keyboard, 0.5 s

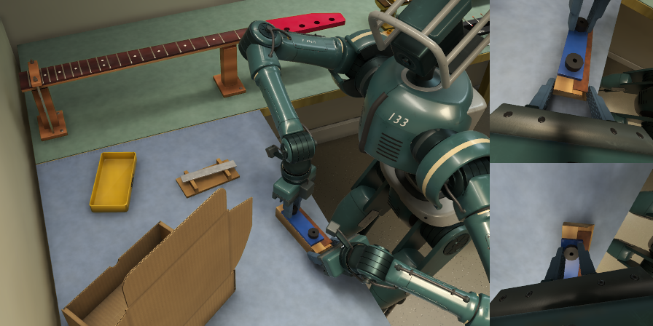R 110 1058 877, -1 100 0, 63 0 77, 23. L 181 1094 782, -37 67 65, 84 -6 54, 58. Base. Camera 1116, 0 72 70, 100 1 0

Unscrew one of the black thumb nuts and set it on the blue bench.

R> a1 f1 q57 x9 L> x3
